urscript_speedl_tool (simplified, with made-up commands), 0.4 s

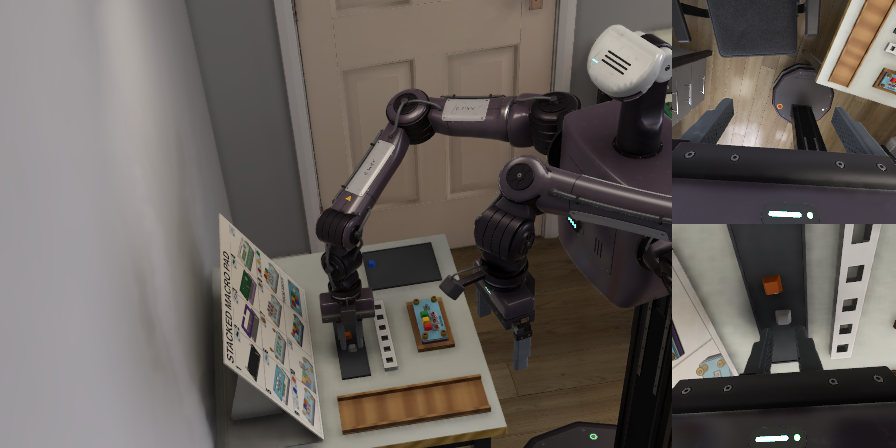R -106 1496 1369, 1 98 -18, 100 0 8, 24. L 154 1089 992, 0 100 0, -33 0 94, 110. Base. Camera 1532, -6 65 76, 100 9 0

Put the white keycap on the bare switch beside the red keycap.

right: speedl(in_tool([0.003, 0.002, 0.012, 0.00, 0.00, 0.00]), a=5)
right: rq_move(199)
left: speedl(in_tool([0.000, 0.000, 0.000, 0.00, 0.00, 0.00]), a=5)
left: rq_move(0)
set_base([0.000, 0.000, 0.000])
